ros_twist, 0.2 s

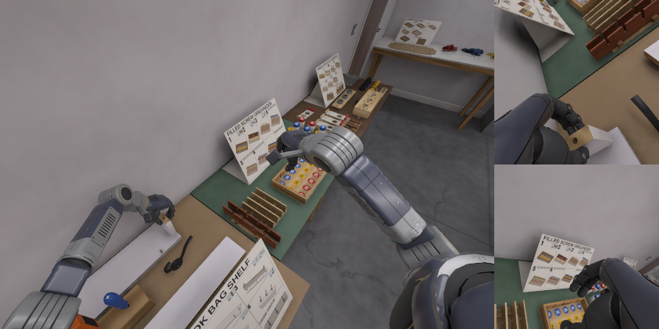R 520 -212 1284, 26 0 -97, 97 0 26, 40, tips 15 20 125, 24 74 125, 7 74 125, -10 40 66, -22 39 60. L 583 212 984, -11 11 -99, -67 73 15, 19, tips 14 -31 124, 24 -65 125, 6 -66 126, -10 -43 56, -22 -41 51. Base. Camera 115 -17 1706, 69 -14 -71, -20 -98 0

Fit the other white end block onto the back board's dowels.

right_twist: {linear: {x: 0.000, y: 0.000, z: 0.000}, angular: {x: 0.00, y: 0.00, z: 0.00}}
right_gripper: {position: 0.040}
right_thumb: {thumb_x: 0.000, thumb_y: 0.000, thumb_z: 0.000}
right_index: {index_x: 0.000, index_y: 0.000, index_z: 0.000}
right_middle: {middle_x: 0.000, middle_y: 0.000, middle_z: 0.000}
right_ring: {ring_x: 0.000, ring_y: 0.000, ring_z: 0.000}
right_little: {little_x: 0.000, little_y: 0.000, little_z: 0.000}
left_twist: {linear: {x: -0.002, y: 0.000, z: 0.001}, angular: {x: 0.00, y: 0.00, z: 0.00}}
left_gripper: {position: 0.024}
left_thumb: {thumb_x: 0.000, thumb_y: 0.017, thumb_z: 0.001}
left_index: {index_x: -0.001, index_y: -0.016, index_z: 0.001}
left_middle: {middle_x: 0.002, middle_y: -0.016, middle_z: 0.001}
left_ring: {ring_x: 0.000, ring_y: 0.000, ring_z: 0.000}
left_little: {little_x: 0.000, little_y: 0.000, little_z: 0.000}
cmd_vel: {linear: {x: 0.000, y: 0.000}, angular: {z: 0.00}}
